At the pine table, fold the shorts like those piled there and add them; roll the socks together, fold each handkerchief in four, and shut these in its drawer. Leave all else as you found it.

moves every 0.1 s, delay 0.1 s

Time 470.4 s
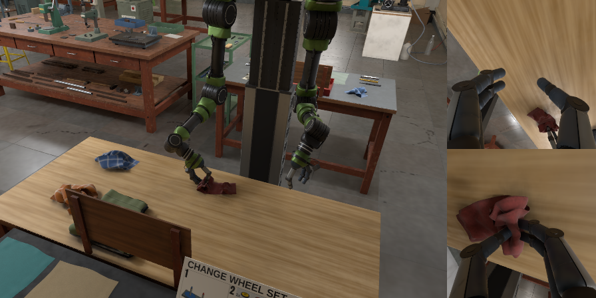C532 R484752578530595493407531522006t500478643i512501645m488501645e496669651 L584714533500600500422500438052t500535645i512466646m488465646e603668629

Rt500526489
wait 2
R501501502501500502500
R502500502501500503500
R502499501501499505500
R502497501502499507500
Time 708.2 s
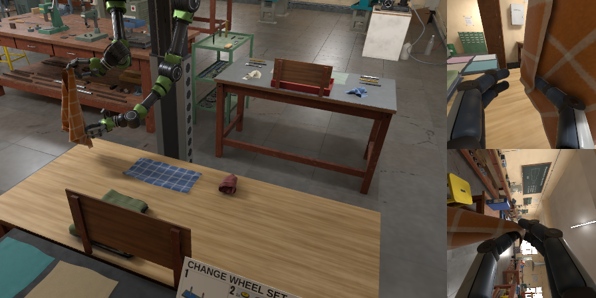C532 R332635629405499470501400500000t500497645i512503648m488504647e365651724 L341711616434505425426510566040t500529645i512472646m488472647e434662708

R496499500500489500500
R496499500500489500500
R497500500500489500500
R497499500500489500500
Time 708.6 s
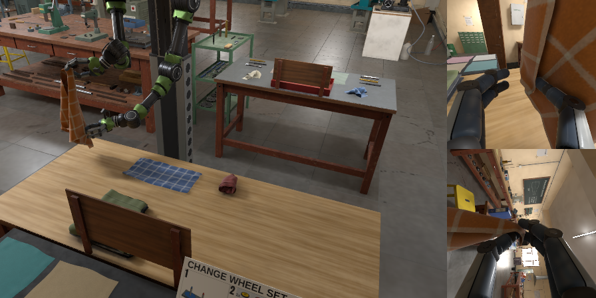C532 R331635628409499458501400500000t500497645i512503648m488504647e363655729 L341711617434505425426510566040t500529645i512472646m488472647e434662708

R497499500500490500500
R497499499500490500500
R497500499500489501500
R497499499499489501500
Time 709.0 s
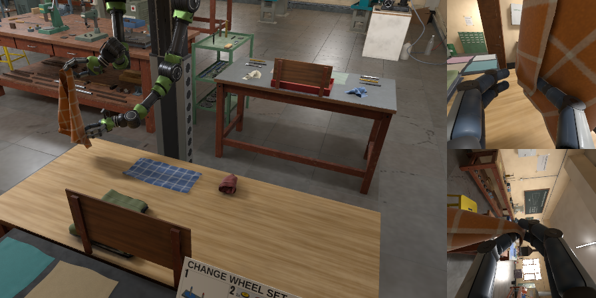C532 R330635627415499447501400500000t500497645i512503647m488504647e361658733 L341711617434505425426510566040t500529645i512472646m488472647e434662708

R497499500499489500500
R497498500499490500500
R498499500500492500500
R499499500500494500500
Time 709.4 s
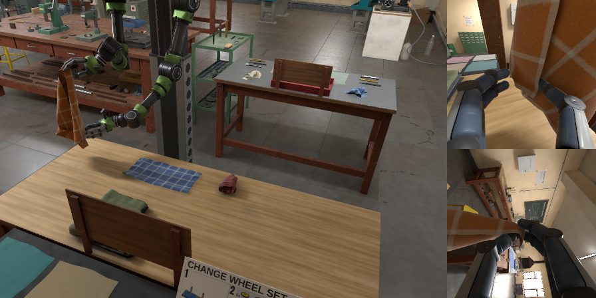C532 R329635626423498436501400501000t500497645i512503647m488504647e359660737 L341711617434505425426510566040t500529645i512472646m488472647e434662708

R499500500500495500500
hold
hold
hold
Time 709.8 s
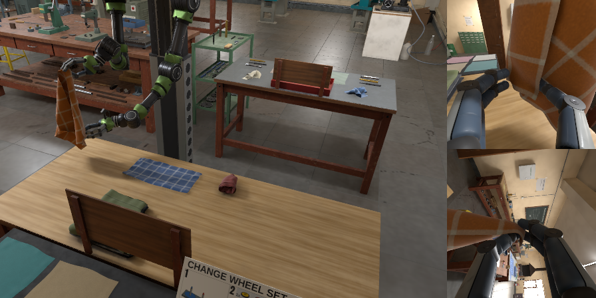C532 R329636626426499432501400501000t500497645i512503647m488504647e358661738 L341711616434505425426510566040t500529645i512472646m488472647e434662708

hold
hold
hold
hold
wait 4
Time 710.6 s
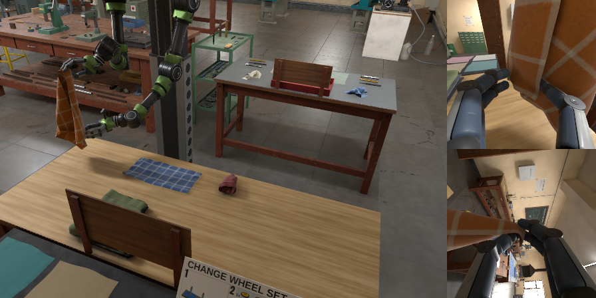C532 R329636626426499432501400501000t500497645i512503647m488504647e358661738 L341711617434505425426510566040t500529645i512472646m488472647e434662708

hold
hold
hold
hold
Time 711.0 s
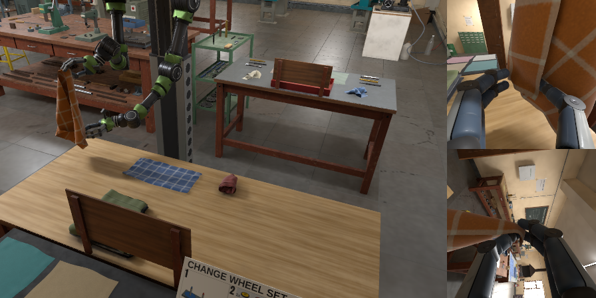C532 R329635626426499432501400501000t500497645i512503647m488504647e358661738 L341711617434505425426510566040t500529645i512472646m488472647e434662708

hold
hold
hold
hold
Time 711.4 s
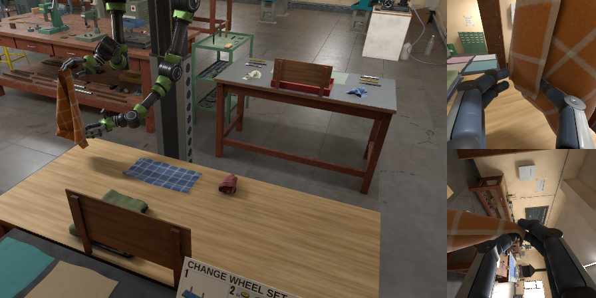C532 R329635626426499432501400501000t500497645i512503647m488504647e358661738 L341711617434505425426510566040t500529645i512472646m488472647e434662708

hold
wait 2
L499499502t500496500i500503500m500504500
L498500502i500504500m500505500
L497500502t500496500i500504500m500505500
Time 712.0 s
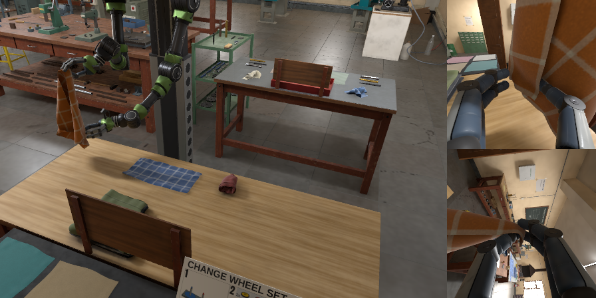C532 R329635626426499432501400501000t500497645i512503647m488504647e358661738 L341711617434505425426510566037t500527645i512473646m488474647e434662708

L497500503t500496500i500504500m500505500
L497499503t500496500i500504500m500505500
L497499503t500496500i500504500m500505500
L497499503t500496500i500504500m500505500
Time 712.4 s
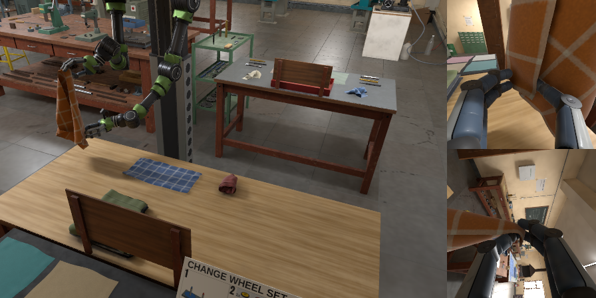C532 R329636626426499432501400501000t500497645i512503647m488504647e358661738 L340711617434505425426510566027t500522645i512478646m488480647e433662708

L497500502t500496500i500504500m500505500
L497500502t500496500i500504500m500505500
L497500502t500496500i500504500m500505500
L497499503t500496500i500504500m500505500
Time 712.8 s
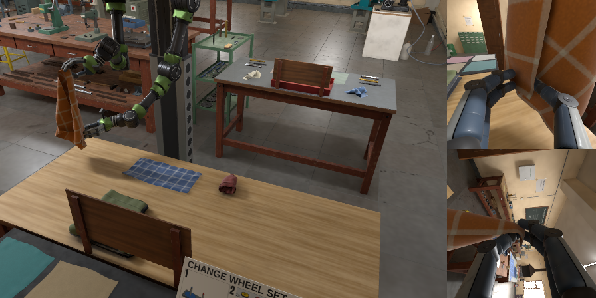C532 R329635626426499432501400501000t500497645i512503647m488504647e358661738 L339712618434505425426510566017t500518645i512483646m488485647e432662708

L497499503t500496500i500504500m500505500
L497499503t500496500i500504500m500505500
L497500503t500496500i500504500m500505500
L498499502t500496500i500504500m500505500
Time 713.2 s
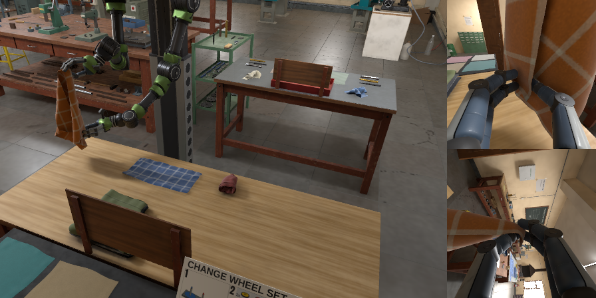C532 R329635626426499432501400501000t500497645i512503647m488504647e358661738 L338712618434505425426510566007t500513645i512487646m488491647e432662708

Lt500496500i500504500m500505499
L500499501t500496500i500504500m500506499
Lt500496500i500504500m500505500
Lt500495500i500504500m500505500
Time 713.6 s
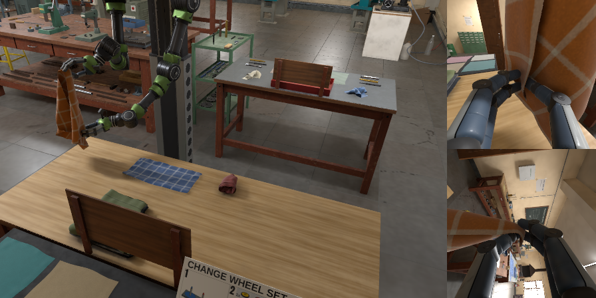C532 R329636626426499432501400501000t500497645i512503647m488504647e358661738 L337712618434505425426510566000t500509645i512491646m488496647e432662707

Lt500495500i500505500
Li500505500m500504499
Lt500498499i500506500
Lt500496498i500502499
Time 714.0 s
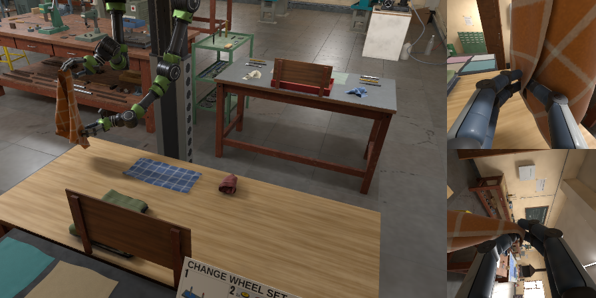C532 R329635626426499432501400501000t500497645i512503647m488504647e358661738 L337712618434505425426510566000t500508647i512494648m488496648e432662707

Lt500485493i500510495m500513494
Lt500474486i500517490m500520489
Lt500468479i500523486m500526484
Lt500469480i500523487m500525485
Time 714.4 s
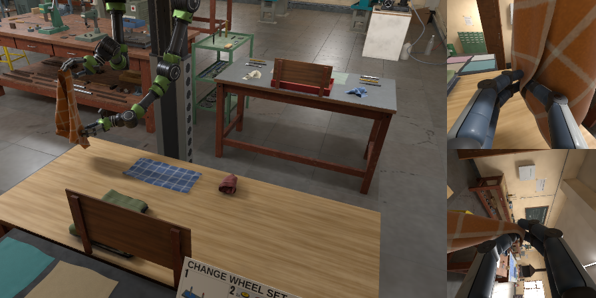C532 R329636626426499432501400501000t500497645i512503647m488504647e358661738 L337712618434505425426510566000t500507646i512496647m488497648e432662707

hold
hold
hold
hold
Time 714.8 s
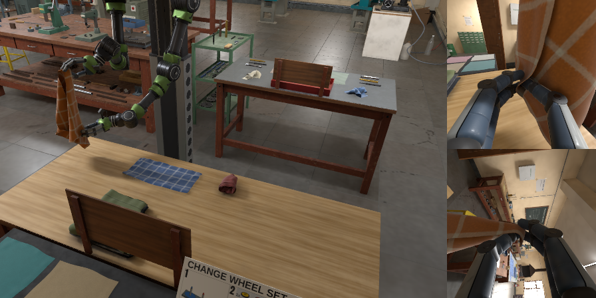C532 R329636626426499432501400501000t500497645i512503647m488504647e358661738 L337712618434505425426510566000t500506646i512496646m488498647e432662707

hold
hold
hold
hold
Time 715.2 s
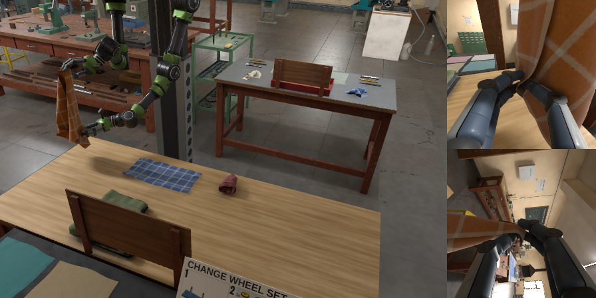C532 R329636626426499432501400501000t500497645i512503647m488504647e358661738 L337712618434505425426510566000t500506646i512496646m488498647e432662707

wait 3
R500499502 L502498502500500499500
R499499504501499500500 L504496502499500498500
R498499506 L506494503499500496500
R497499508501498499500 L508493503498500495500
R496499509501498499500 L510492504498500494500
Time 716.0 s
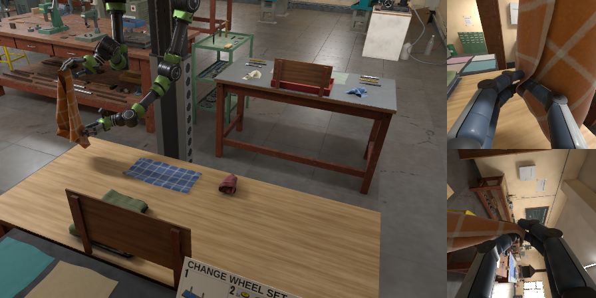C532 R328635626427499432501400500000t500497645i512503647m488504647e357661739 L339711619434506425426513566000t500506646i512496646m488498647e434663710

R495499510501498499500 L512490504497500493500
R494500512502497499500 L515488505497500492500
R493500514502497498500 L517486505496500491500
R492500515503496498500 L519484505495500489500
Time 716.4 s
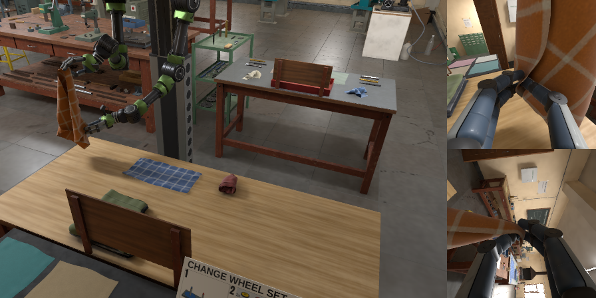C532 R327636630429502430500400498000t500497645i512503647m488504647e356663742 L343708620435510425428521566000t500506646i512496646m488498647e439666716

R492500516503496498500 L519484506495500488500
R492501517503496498500 L520483507495500487500
R492501517503496498500 L521482507495500487500
R493502517503496498500 L521482507495500487500
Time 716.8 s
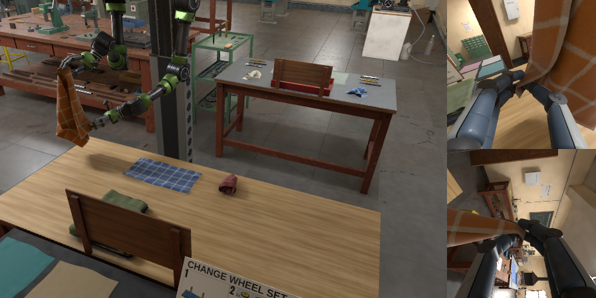C532 R324636635433506426497400494000t500497645i512503647m488504647e354664747 L350702622436514425432535564000t500506646i512496646m488498647e445668723

R494502517503496498500 L520482507495500487500
R493503517503496498500 L520483508495500487500
R494504517503496498500 L519482507495500487500
R494505516503496498500 L519482508495500487500
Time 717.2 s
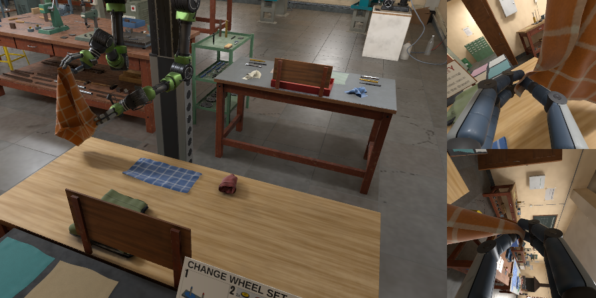C532 R322637640437511423495401491000t500497645i512502647m488504647e353666751 L357697624438520424439550562000t500505645i512496646m488499647e449669729

R494506516503496498500 L519482508495500487500
R495506516503496498500 L519483508495500486500
R495507517503496498500 L518483508495500486500
R496508516503495498500 L518483508495500487500
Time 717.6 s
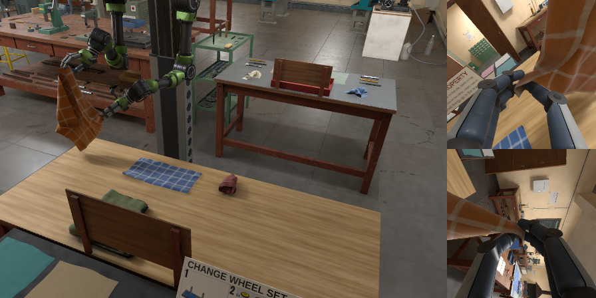C532 R320640646441515421493401486000t500497645i512502647m488504647e351667756 L364691626442525423449562559000t500505645i512496646m488499647e451669733

R496509516503495498500 L517483508495500487500i500521488
R496509515503495498500 L517483509495499487500
R497510515503496498500 L516484509495500487500
R497511515503496498500 L516484509495500487500
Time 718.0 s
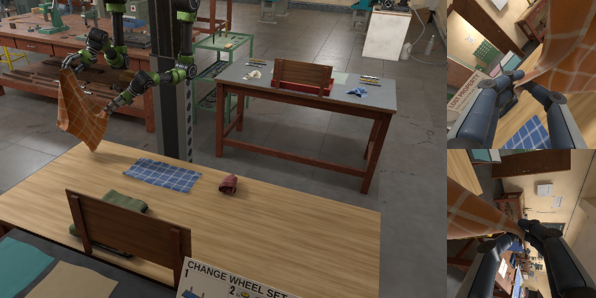C532 R319643651446519418491402482000t500497645i512502647m488504647e350668762 L370685629446529421459573555000t500505645i512496646m488499646e453669736

R498512515503496498500 L515483509495500486500
R498512515503496498500 L515484509495500486500
R498513515503496498500 L515484510495500487500t500473482
R499514515503495498500 L514485510495500487500
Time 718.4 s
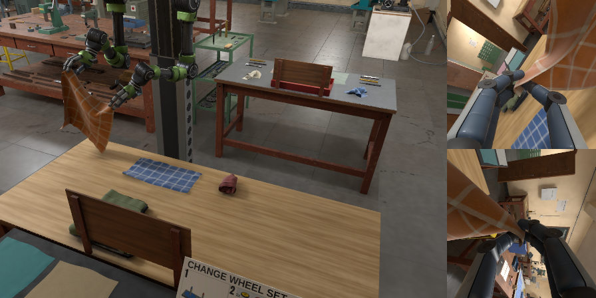C532 R318648655451524416490403478000t500497644i512502647m488504647e350669768 L375680631451532419472582550000t500504645i512496646m488499647e454669738

R499515515503495498500 L514484510495500487500
R499515514503496498500 L513484510495500486500
R500516514504496498500 L513485510495500486500
R500516513503496498500 L513485510495500487500
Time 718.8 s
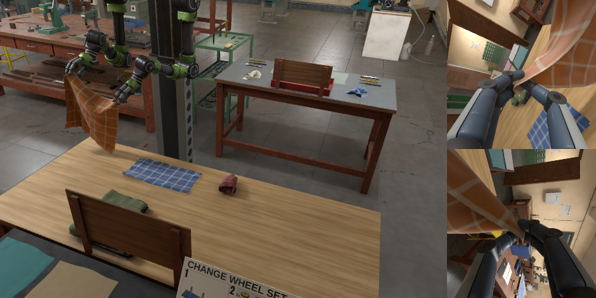C532 R318653660456528415489404474000t500497644i512502647m488504647e351669774 L380675635456535417486588545000t500504645i512497646m488499646e455669739

R501517513503496498500 L513485510495500487500
R501516512503496498500 L511486510495500488500
R501515512503496498500 L510487509495500489500
R501513510502496498500 L509489508496500490500
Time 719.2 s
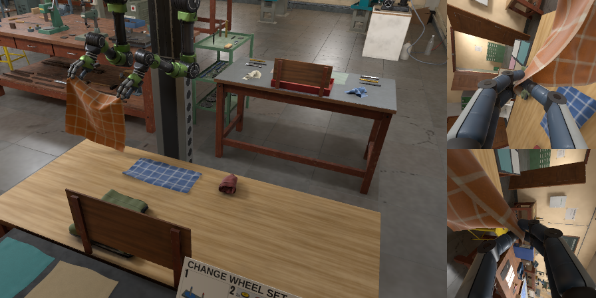C532 R318659664461533414488405470000t500497644i512502647m488504647e352669780 L384670638461536415500592539000t500504645i512497646m488499646e456669739

R501512509502497498500 L508489507497500491500
R501510508502498499500 L507491507497500493500
R501508507502498499500 L505492506497500494500
R501506506 L505494505498499495500
